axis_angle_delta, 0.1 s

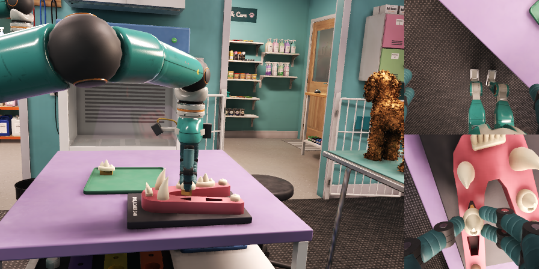R 517 -455 86, 0 1 -100, 77 64 1, 15, tips 0 -16 145, 12 16 146, -12 17 147. L 455 154 267, 0 0 -100, 0 -100 0, 126, tips 0 75 145, 12 -74 147, -12 -74 147. Camera -52 -933 332, 77 61 -18, 62 -78 4

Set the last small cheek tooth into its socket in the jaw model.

right position: -0.1 0.0 -0.5; rotation: 0.49 -0.80 -0.34 1.5; gripper: 0.1; thumb: 0.0 1.2 -0.5; index: 0.0 -0.8 -0.3; middle: 0.0 -1.0 -0.4
left position: 0.0 0.0 0.0
